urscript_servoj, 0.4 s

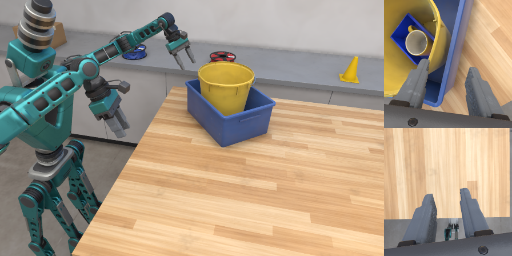R joints 123 43 -90 101 -79 94 51, 471 -172 352, 38 5 -93, 13 -99 0, 33. L joints 107 63 -76 83 -95 93 -31, 540 404 336, 48 -2 -88, -69 -63 -36, 50. Torso joints 263. Camera 829 -829 871, -17 80 -58, 98 22 1
servoj([2.1468, 0.7545, -1.5673, 1.7594, -1.3853, 1.6363, 0.8935]) # right
rq_move(165) # right
servoj([1.8678, 1.0959, -1.3230, 1.4480, -1.6508, 1.6200, -0.5477]) # left
rq_move(120) # left
set_torso([0.263])

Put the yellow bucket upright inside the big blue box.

halt
